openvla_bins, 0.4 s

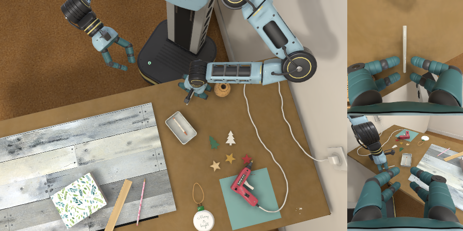R -159 -178 886, 61 67 42, -69 71 -12, 20, tips 19 -18 131, 19 18 131, -19 18 131, -19 -18 131. L 86 -109 1105, 1 17 99, -89 -45 8, 17, tips 19 17 109, 19 -17 109, -19 -17 109, -19 17 109. Camera 1085, 0 -17 -99

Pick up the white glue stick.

128 128 128 128 128 128 45 128 128 128 128 128 128 128 128 128 128 128 128 128 130 139 128 128 128 40 128 128 128 128 128 128 128 128 128 128 128 128
